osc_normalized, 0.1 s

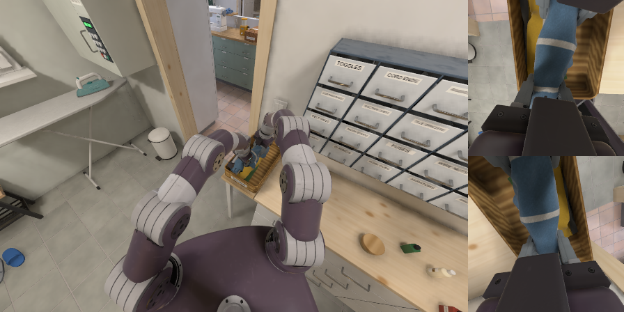R 565 -271 148, 8 13 -99, 85 51 14, 44. L 504 -165 148, 24 -13 -96, -85 -51 -14, 46. Base. Head -11 52. Camera 18 -17 829, 61 -12 -78, -20 -98 0

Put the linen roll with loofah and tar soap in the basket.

[0.075, 0.000, -0.041, 0.019, -0.023, 0.069, 0.14, 0.048, -0.016, -0.038, 0.013, -0.023, 0.063, 0.08, 0.000, 0.000, 0.000, 0.000, 0.000]
